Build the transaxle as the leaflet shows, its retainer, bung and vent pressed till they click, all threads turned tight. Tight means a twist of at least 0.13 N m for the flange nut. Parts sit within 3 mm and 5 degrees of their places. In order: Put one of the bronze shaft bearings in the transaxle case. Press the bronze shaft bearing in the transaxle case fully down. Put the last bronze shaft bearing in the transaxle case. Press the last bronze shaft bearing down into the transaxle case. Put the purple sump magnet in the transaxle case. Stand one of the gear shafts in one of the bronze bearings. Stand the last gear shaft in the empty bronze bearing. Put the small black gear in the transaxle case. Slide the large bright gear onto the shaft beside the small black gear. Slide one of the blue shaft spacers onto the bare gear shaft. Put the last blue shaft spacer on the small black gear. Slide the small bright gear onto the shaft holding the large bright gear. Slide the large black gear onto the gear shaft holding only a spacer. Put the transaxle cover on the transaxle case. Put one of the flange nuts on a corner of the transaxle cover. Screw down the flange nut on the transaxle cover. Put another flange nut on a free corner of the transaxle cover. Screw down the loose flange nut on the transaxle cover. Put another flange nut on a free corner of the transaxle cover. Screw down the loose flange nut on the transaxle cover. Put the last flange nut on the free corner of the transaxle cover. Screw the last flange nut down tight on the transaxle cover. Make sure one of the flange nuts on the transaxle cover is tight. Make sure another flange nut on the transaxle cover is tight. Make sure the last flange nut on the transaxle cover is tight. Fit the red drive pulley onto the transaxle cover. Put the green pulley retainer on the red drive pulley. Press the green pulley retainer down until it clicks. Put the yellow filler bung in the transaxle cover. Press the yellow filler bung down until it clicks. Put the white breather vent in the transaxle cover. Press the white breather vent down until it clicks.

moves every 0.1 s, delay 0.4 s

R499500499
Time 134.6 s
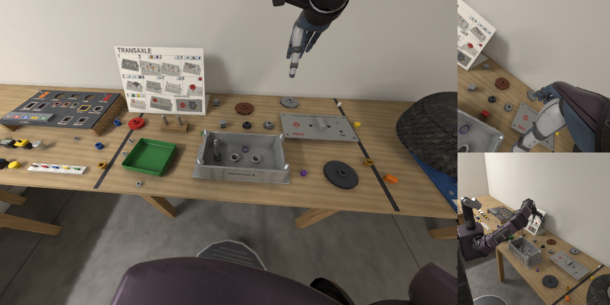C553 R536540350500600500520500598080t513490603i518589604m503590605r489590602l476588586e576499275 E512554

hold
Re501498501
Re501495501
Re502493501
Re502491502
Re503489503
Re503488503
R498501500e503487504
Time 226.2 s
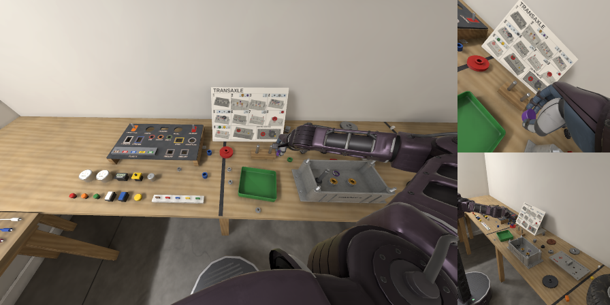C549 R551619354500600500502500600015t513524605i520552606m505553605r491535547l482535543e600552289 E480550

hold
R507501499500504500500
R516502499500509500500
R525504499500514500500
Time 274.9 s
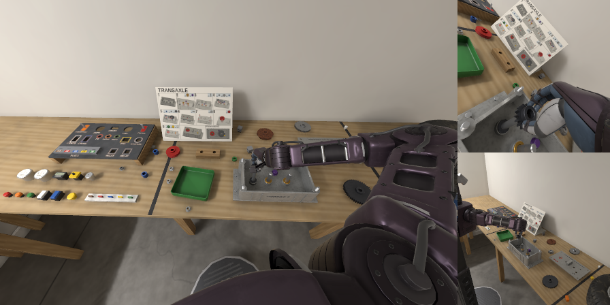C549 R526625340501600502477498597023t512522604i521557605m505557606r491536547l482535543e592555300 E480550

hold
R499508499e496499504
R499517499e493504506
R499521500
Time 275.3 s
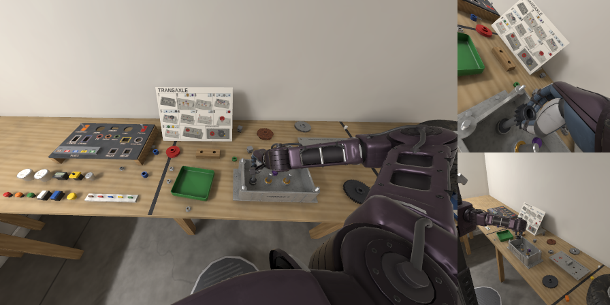C549 R526627340501600502477498597023t514522605i521557605m505556606r491536547l482535543e592556300 E480550

R499522499
R499522499
R499521499
R499518499
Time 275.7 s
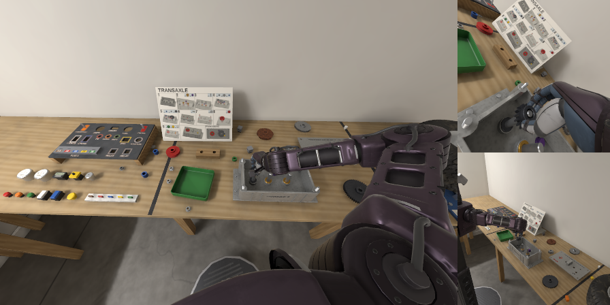C549 R526631340501600502477498597022t514522605i521557605m505556605r491536547l482535543e590556302 E480550

R499514498
R499509498
R499505499t501521493
R499502499
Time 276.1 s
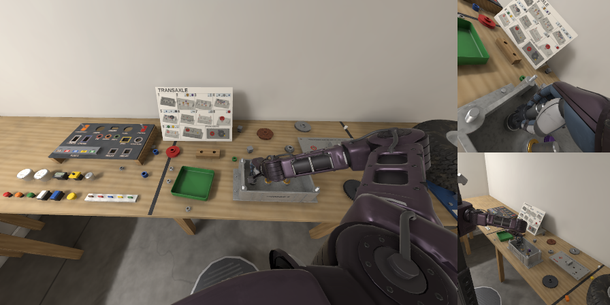C549 R526641340501600502477498597022t514522605i521557605m505556605r491536547l482535543e588560304 E480550

hold
hold
Rt501511497i499493498m500496498
Rt501500500i500500501m500499500
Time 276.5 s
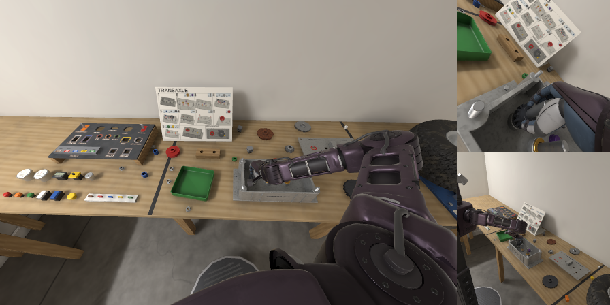C549 R526645340501600502477498597022t514522605i521557605m505556605r491536547l482535543e586563304 E480550

Rt500498500i500502500m500502500
Rt500496500i500504500m500504500
R499500499t500494499i500506499m500506499r500500501l500500501
Rt500495500i499504500m500505500r501497503l501498502
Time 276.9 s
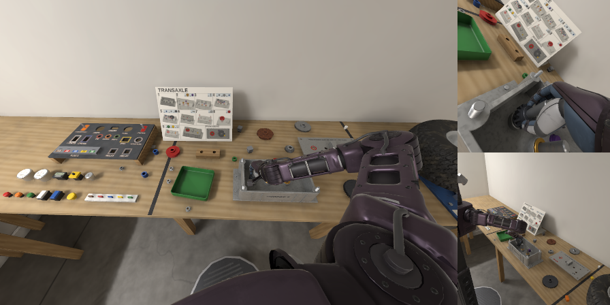C549 R526645340501600502477498597023t513521605i521558605m505557605r491536547l482535543e586563304 E480550

Rt500498500i499501500m500502500r500499504l500499504
Rr500498504l500499503
R500495499r500500505
R500486499l500500501
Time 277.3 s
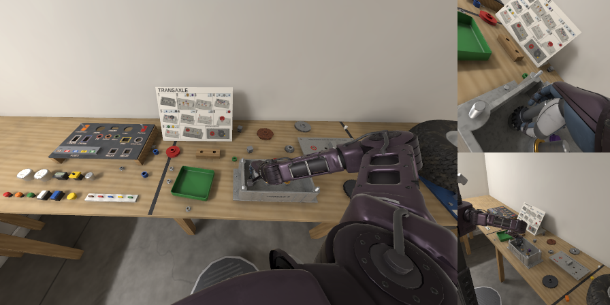C549 R526645340501600502477498597033t513516604i521563605m505562605r491536548l482535543e586563305 E480550

R499477499l501500501
R499470499r500500502l501500501
R499468499l500500501e507483495
R499471500l500500501e506486495
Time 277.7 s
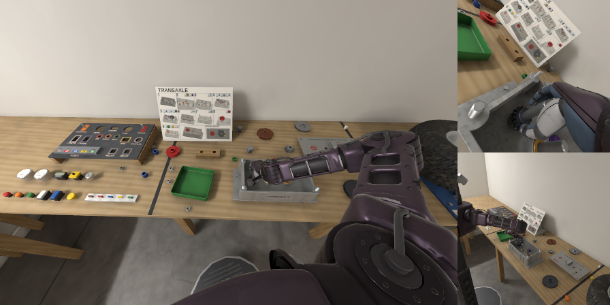C549 R527643340501600502477498597035t513515605i520563606m505563605r492534553l481533547e587563304 E480550

R499477500l500500501
R499483499l500500501
R499489499l500500501
hold
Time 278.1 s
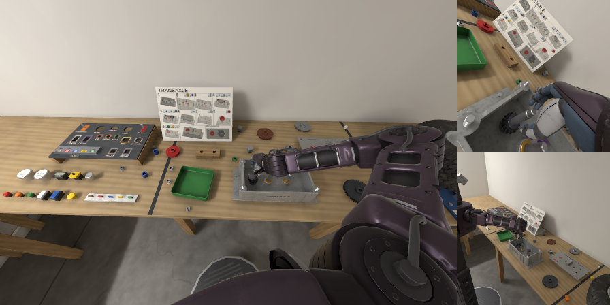C549 R526631340501600502477498597035t513515605i520563606m505563605r492534556l482533548e590557302 E480550

Rl501500501
hold
hold
Ri500501500
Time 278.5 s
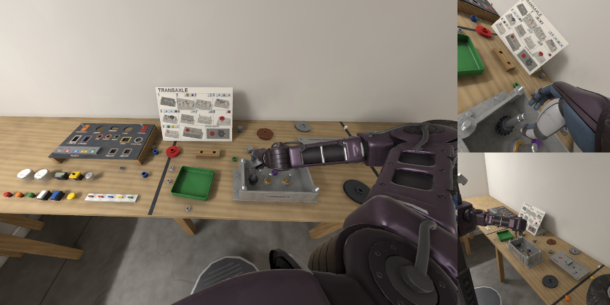C549 R526625340501600502477498597035t513515605i520563606m505563605r492534556l482533549e592554300 E480550

Rt499494501i498508501m499492496
Rt499485501i496517501m499481483
Rt500478499i494522499m500475467
Rt501480498i495518497m501483463
Rm501494476
hold
Rm500500497
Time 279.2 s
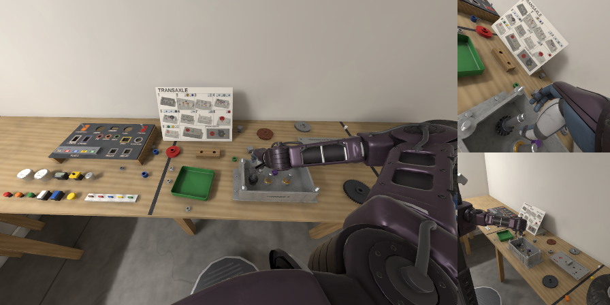C549 R526625340501600502477498597040t512509606i518571607m504554600r492534556l482533550e592554300 E480550

Ri499500500
R499497500t499516501i499489501
R499493500
R499492499t500514501i500487501
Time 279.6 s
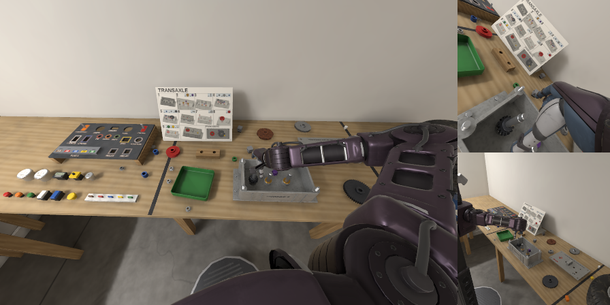C549 R526625340501600502477498597060t513490603i513589604m505537564r492534556l482533550e592554300 E480550

R499494499t500506500i500492500
Rt500506500i500492500m500500499r500500499
Rt500504500i500496500m500499500
Ri500497500
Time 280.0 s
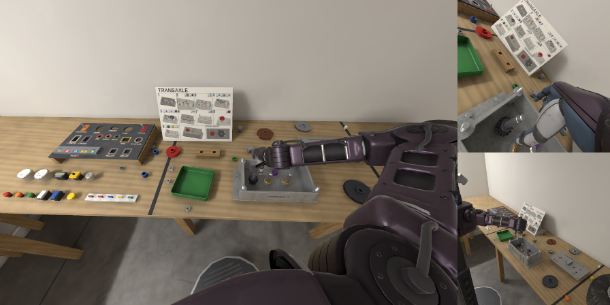C549 R526623340501600502477498597041t512504605i512579605m505537563r492534556l482533550e592554300 E480550

Rt501511499i501489499m500500498r500500498l500500499
Rt500502500i500496500m500501500r500500501l500499500
Rt500498500i500501500r500500501l500500501 B501498500
Rm500500501l500500501 B505491500
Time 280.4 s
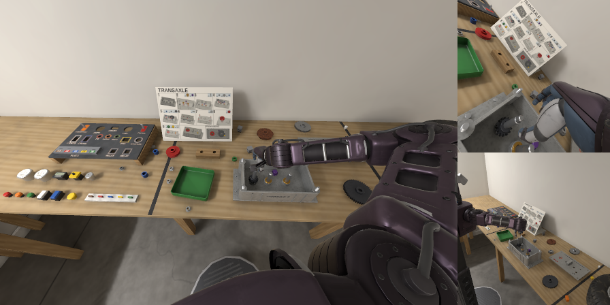C549 R526622340501600502477498597031t513510605i513570605m505536562r492534555l482533550e592554300 E480550

B510481500
B516471499
B520462499
B524455499
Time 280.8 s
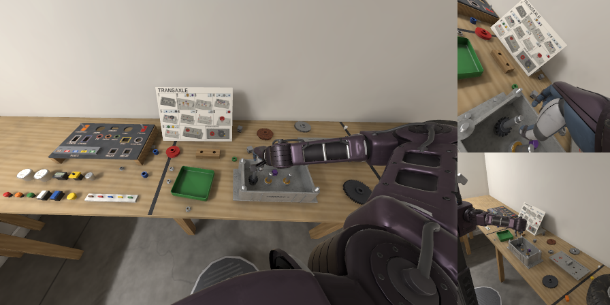C549 R526622340501600502477498597027t513512605i513566605m505537562r492534556l482533550e593554300 E480550

B526451499
B529447499
R498499499 B530444499
B530444499
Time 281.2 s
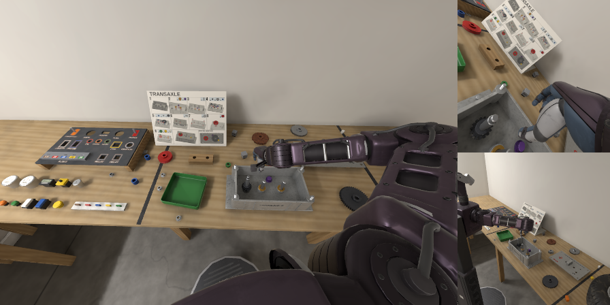C549 R527622340501600502477498597030t513510605i513568605m505537562r492534556l482533550e591554298 E480550

B528447500
B526451500
B523457499
B519464499
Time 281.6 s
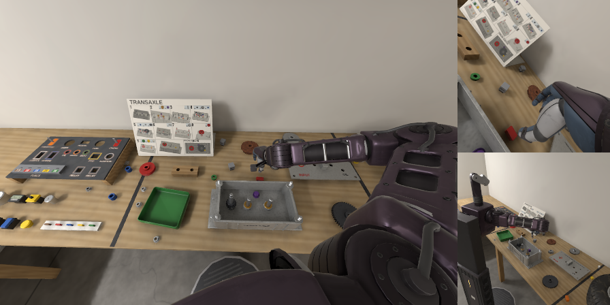C549 R527622340501600502477498597030t513510605i513568605m505537562r492534556l482533550e591554297 E480550

B515473500
B510482500
B505492500
hold
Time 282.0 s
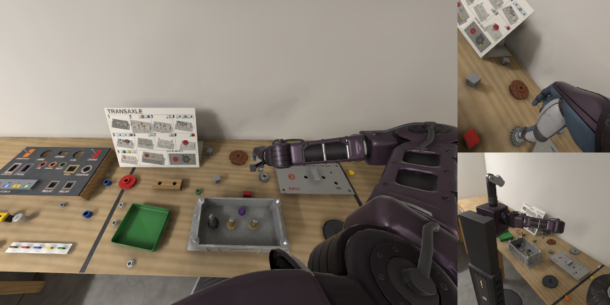C549 R526622339501600502477498597030t513510605i513568605m505537562r492534556l482533550e590554298 E480550

hold
hold
hold
hold
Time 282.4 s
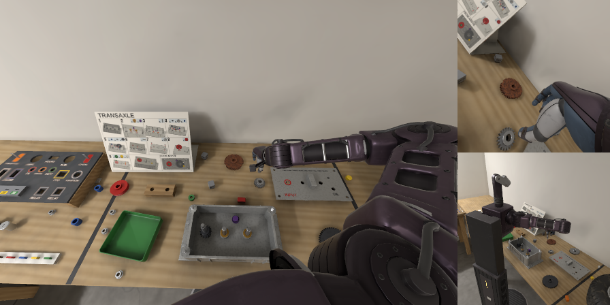C549 R526622339501600502477498597030t513510605i513568605m505537562r492534556l482533550e591553299 E480550

hold
hold
hold
R506504507501504500500
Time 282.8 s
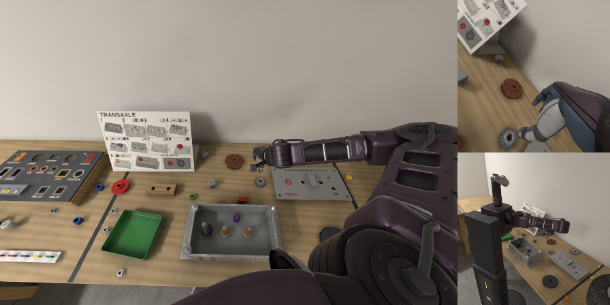C549 R526622340501600502477498597030t513510605i513568605m505537562r492534556l482533550e592554300 E480550

R514508516501508500500
R522513525502513500500
R527517531503516500500
R530518535504517500500
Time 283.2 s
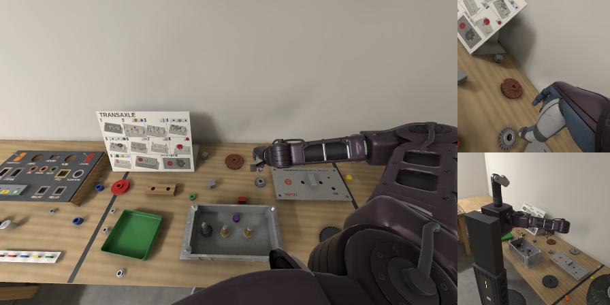C549 R527622340501600502477498597030t513510605i513568605m505537562r492534556l482533550e593554300 E480550

R531518536504518499500
R531519536503518499500
R531519536503518500500e488505512
R531518536504518500500
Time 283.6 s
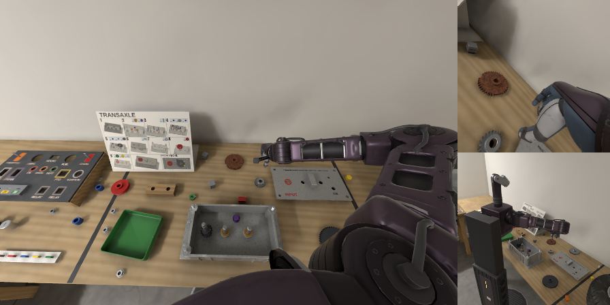C549 R537629352502600505497495600030t513510605i513568605m505537562r492534556l482533550e592555300 E480550

R530518536504518499500
R527517532503517499500
R525515529503515499500
R520513523503512500500
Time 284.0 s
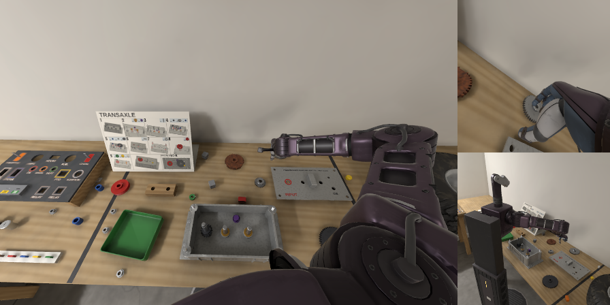C549 R550637368504600508523491597030t513510605i513568605m505537562r492534556l482533550e588558304 E480550

R515511516503509500500
R508509509502505500500
R503508504501503499500
R501506501
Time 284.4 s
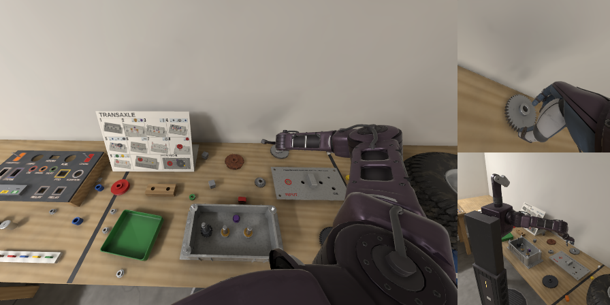C549 R562644381507599511544487589030t513510605i513568605m505537562r492534556l482533550e581563309 E480550

R499503500
hold
hold
hold
